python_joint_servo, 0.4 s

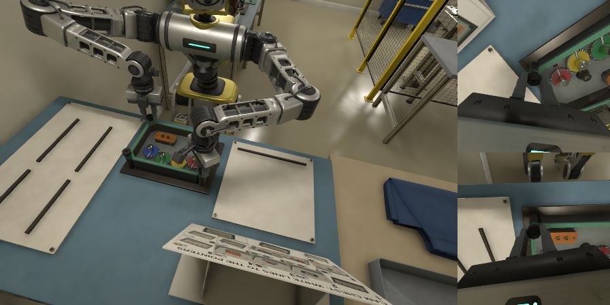R joints 111 45 -113 138 -85 74 80, 285 -142 87, 0 0 -100, -16 99 0, 25. L joints 90 29 -91 91 90 -89 -167, 472 106 89, 0 0 -100, -76 -65 0, 25. Torso joints 404. Base. Camera 873 196 692, -63 -3 -77, -17 98 11
right.servo_j([1.936, 0.787, -1.965, 2.407, -1.490, 1.295, 1.400])
right.gripper.move(0.025)
left.servo_j([1.579, 0.512, -1.588, 1.595, 1.578, -1.557, -2.916])
left.gripper.move(0.025)
torso.move(0.404)
base.move(0.000, 0.000, 0.000)

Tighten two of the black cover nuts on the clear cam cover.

right.servo_j([1.963, 0.781, -1.989, 2.408, -1.483, 1.275, 2.251])
right.gripper.move(0.017)
left.servo_j([1.580, 0.512, -1.588, 1.596, 1.578, -1.558, -2.915])
left.gripper.move(0.017)
